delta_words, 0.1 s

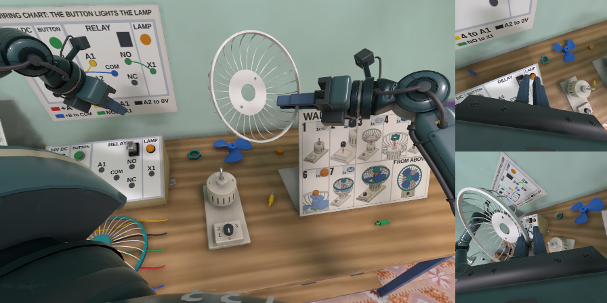R 119 211 396, -83 30 48, 55 62 56, 10. L -279 269 471, 25 80 54, 91 1 -42, 9. Base. Head 34 41. Camera 546, 0 66 75, 100 0 0

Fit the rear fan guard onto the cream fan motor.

R left 21 down 26 near 15 tipnear 14 cw 7 tipright 2 close 10 L right 0 open 1 B500500500
